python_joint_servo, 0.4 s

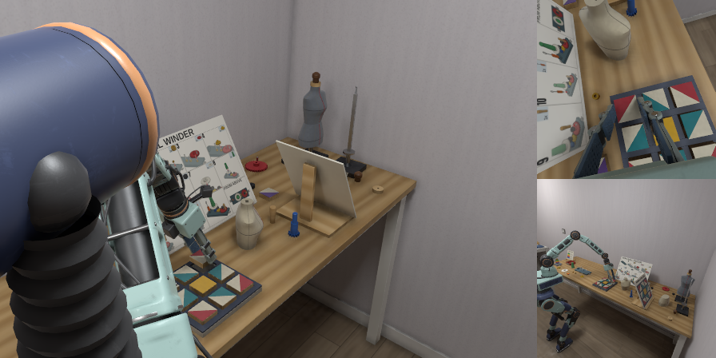R joints 21 45 -20 90 -9 32 60, 491 -433 66, 3 -41 -91, -100 -7 -1, 47. Torso joints 304. Base. Camera -307 223 832, 58 -66 -48, -74 -67 3
arm.servo_j([0.372, 0.793, -0.350, 1.562, -0.159, 0.550, 1.039])
arm.gripper.move(0.047)
torso.move(0.304)
base.move(0.000, 0.000, 0.000)

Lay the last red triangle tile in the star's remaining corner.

arm.servo_j([0.374, 0.818, -0.350, 1.562, -0.156, 0.525, 1.044])
arm.gripper.move(0.038)
